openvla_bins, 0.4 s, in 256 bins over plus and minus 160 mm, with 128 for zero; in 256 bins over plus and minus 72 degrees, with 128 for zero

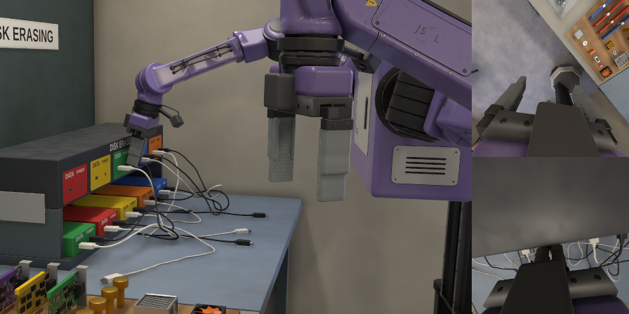R -257 8 1595, -27 94 20, 19 -15 97, 11. L 74 25 685, -3 99 16, -42 -16 89, 94. Base. Camera 1292, 2 -99 -16

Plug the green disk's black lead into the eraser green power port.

135 131 126 127 128 124 0 123 128 129 128 128 127 255 128 128 128
